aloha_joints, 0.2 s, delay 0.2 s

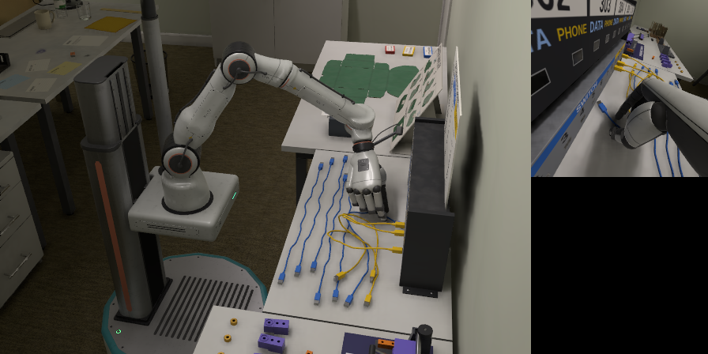R joints -16 27 98 -70 72 123, 697 10 22, 34 -3 -94, -4 -100 2, 8, tips 22 45 176, 22 88 178, 9 62 106, -14 57 94, -30 56 85. Torso joints 356. Base. Camera 745 -1514 1144, -22 81 -55, 97 24 -3
[-0.276, 0.477, 1.706, -1.218, 1.257, 2.141, 0.06, 0.022, 0.045, 0.176, 0.022, 0.088, 0.178, 0.009, 0.062, 0.106, -0.014, 0.057, 0.094, -0.030, 0.056, 0.085, 0.356, 0.000, 0.000, 0.000]

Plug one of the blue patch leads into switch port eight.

[-0.277, 0.483, 1.706, -1.223, 1.260, 2.144, 0.00, 0.021, 0.051, 0.176, 0.022, 0.081, 0.178, 0.009, 0.062, 0.105, -0.014, 0.057, 0.094, -0.030, 0.056, 0.085, 0.355, 0.000, 0.000, 0.000]
